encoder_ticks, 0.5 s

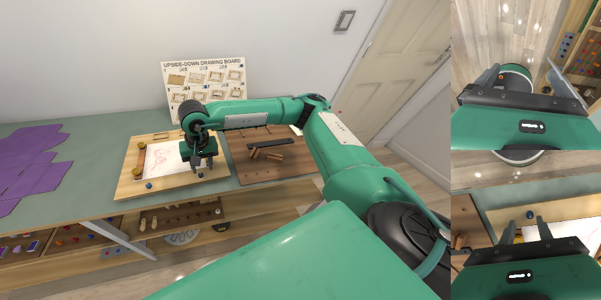R joints 84 33 -81 120 -91 98 94, 457 -83 62, 0 0 -100, 13 99 0, 46. L joints 98 130 -93 128 -92 95 -103, 200 603 43, 0 -1 -100, 98 -19 0, 110. Torso joints 494. Base. Head -23 46. Camera 127 -29 486, 64 -28 -72, -39 -92 0
3006,2422,1130,3416,1010,3160,3123,46,3164,3528,987,3500,1006,3134,874,110,494,0,0,2048,1785,2568

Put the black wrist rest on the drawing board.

3011,2616,1156,3435,1035,3164,2578,46,3164,3528,987,3500,1006,3134,873,110,493,0,0,2048,1785,2568
